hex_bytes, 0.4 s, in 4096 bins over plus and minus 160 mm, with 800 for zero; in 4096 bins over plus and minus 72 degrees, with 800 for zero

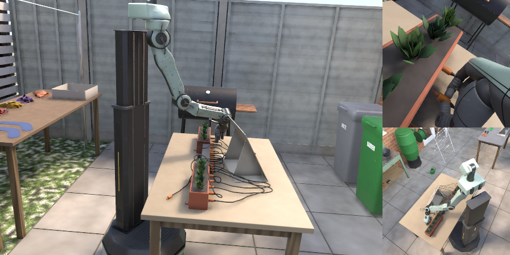R 222 779 2171, -12 98 -13, 5 14 99, 2, tips 24 41 128, 25 68 131, 8 54 76, -13 52 68. Base. Camera 803, 1 30 96, 100 -5 0

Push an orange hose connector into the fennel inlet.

884800809800801807FFF800800800800800800800800800800800800800800800
